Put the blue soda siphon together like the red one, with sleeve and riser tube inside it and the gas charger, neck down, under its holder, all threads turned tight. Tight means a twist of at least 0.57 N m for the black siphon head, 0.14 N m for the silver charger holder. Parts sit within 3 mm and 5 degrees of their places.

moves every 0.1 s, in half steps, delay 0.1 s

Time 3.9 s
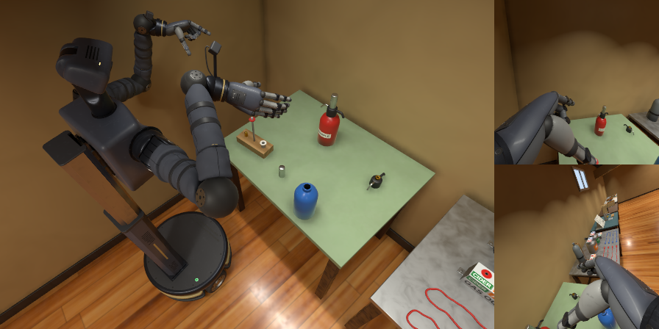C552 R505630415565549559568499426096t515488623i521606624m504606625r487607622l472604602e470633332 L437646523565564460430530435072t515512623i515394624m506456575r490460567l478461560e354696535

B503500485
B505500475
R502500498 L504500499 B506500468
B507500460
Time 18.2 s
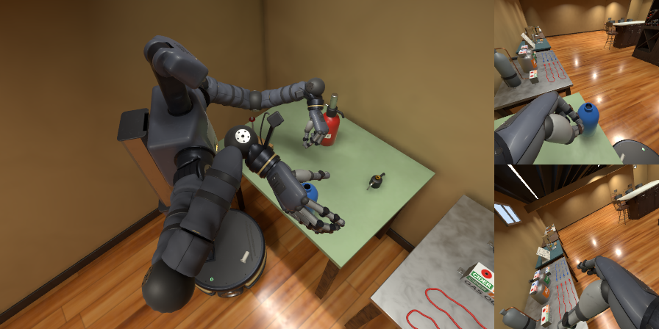C552 R531630326587549502503499400096t515488623i521606624m504606625r487607622l472604602e450632286 L540713432455584470445500583000t515459624i517448625m506456573r490460565l479461559e490712505

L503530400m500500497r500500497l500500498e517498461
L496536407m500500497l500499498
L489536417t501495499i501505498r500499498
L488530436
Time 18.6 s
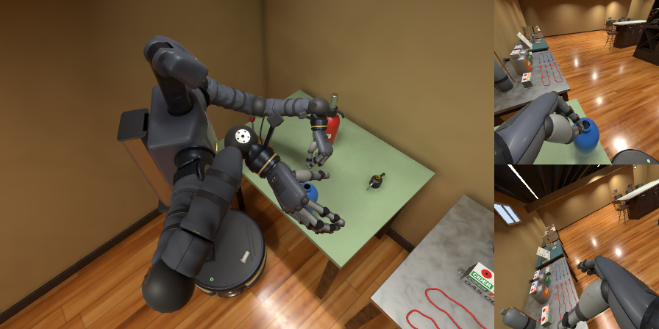C552 R531630326587549502503499400096t515488623i521606624m504606625r487607622l472604602e450632286 L540720411455584471445500583000t515460624i517448626m507456569r490460562l478460555e494712494

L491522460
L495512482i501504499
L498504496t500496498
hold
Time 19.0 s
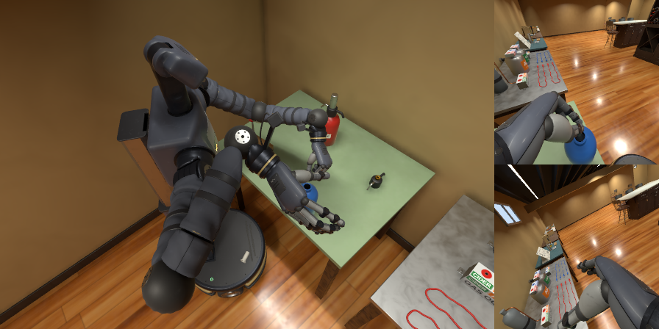C552 R531630326587549502503499400096t515488623i521606624m504606625r487607622l472604602e450632286 L538724404455584470444500583000t515459624i517447626m507456568r490459561l478459555e494715488

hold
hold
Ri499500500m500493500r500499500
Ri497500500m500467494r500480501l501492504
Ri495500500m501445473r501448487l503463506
